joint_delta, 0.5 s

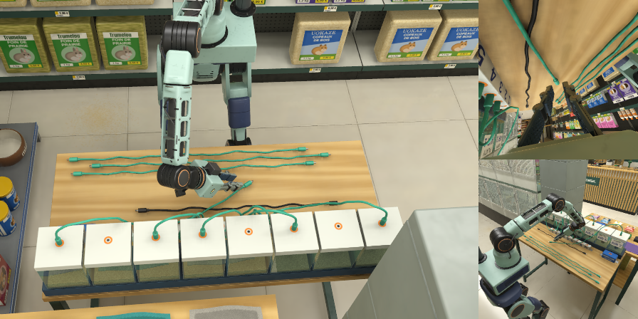R joints 14 63 6 72 29 78 36, 529 58 860, -34 62 -70, -87 -49 0, 24. Torso joints 374. Camera 1407 -89 2280, -56 10 -82, 9 99 6

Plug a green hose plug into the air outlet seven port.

R469533510510496459486500
